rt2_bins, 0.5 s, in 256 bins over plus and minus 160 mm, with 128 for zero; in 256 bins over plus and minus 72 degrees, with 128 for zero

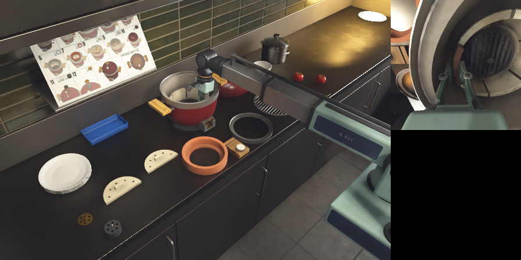R 850 114 117, -2 11 -99, 100 1 -2, 12. Base. Camera -44 955 1028, 56 -50 -65, -67 -75 0

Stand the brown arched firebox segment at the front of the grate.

0 128 128 119 128 128 128 255 128 128 128
